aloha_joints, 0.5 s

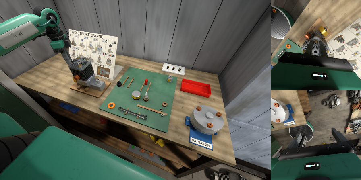R joints 150 83 -128 124 -72 104 -139, 397 -423 254, 0 0 -100, 0 -100 0, 110. L joints 125 82 -113 96 -84 102 140, 491 578 218, 0 0 -100, 81 59 0, 21. Torso joints 576. Base. Head 22 46. Camera 128 30 547, 64 26 -73, 37 -93 0
[2.185, 1.439, -1.966, 1.682, -1.468, 1.775, 2.442, 0.19, 2.613, 1.445, -2.229, 2.169, -1.259, 1.816, -2.419, 1.00, 0.576, 0.000, 0.000, 0.000, 0.381, 0.810]

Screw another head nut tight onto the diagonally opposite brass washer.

[2.167, 1.443, -1.944, 1.688, -1.474, 1.775, 2.152, 0.00, 2.613, 1.445, -2.229, 2.169, -1.259, 1.816, -2.419, 1.00, 0.576, 0.000, 0.000, 0.000, 0.379, 0.810]
